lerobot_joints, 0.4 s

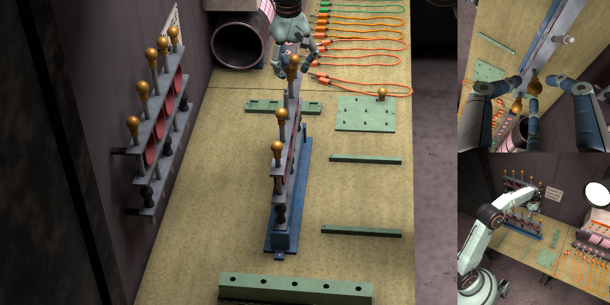R joints 16 34 62 2 77 -16, 577 -163 322, 0 0 -100, 100 -1 0, 46, tips 0 -31 146, 27 16 146, -27 16 146. Torso joints 289. Base. Camera 385 1378 1319, 18 -76 -63, -98 -17 -8
{"j1.pos": 16.0, "j2.pos": 34.3, "j3.pos": 61.8, "j4.pos": 1.8, "j5.pos": 77.1, "j6.pos": -15.8, "grip.pos": 33, "thumb_x.pos": 0.0, "thumb_y.pos": -30.7, "thumb_z.pos": 146.1, "index_x.pos": 27.0, "index_y.pos": 16.0, "index_z.pos": 146.3, "middle_x.pos": -27.1, "middle_y.pos": 15.8, "middle_z.pos": 146.2, "t1.pos": 288.9, "forward.pos": 0.0, "left.pos": 0.0, "turn_left.pos": 0.0}

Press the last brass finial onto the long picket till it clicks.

{"j1.pos": 16.8, "j2.pos": 33.3, "j3.pos": 59.6, "j4.pos": 1.9, "j5.pos": 80.4, "j6.pos": -16.5, "grip.pos": 32, "thumb_x.pos": 0.0, "thumb_y.pos": -30.6, "thumb_z.pos": 146.1, "index_x.pos": 26.4, "index_y.pos": 15.3, "index_z.pos": 146.8, "middle_x.pos": -27.4, "middle_y.pos": 16.1, "middle_z.pos": 146.1, "t1.pos": 289.0, "forward.pos": 0.1, "left.pos": 0.0, "turn_left.pos": 0.0}
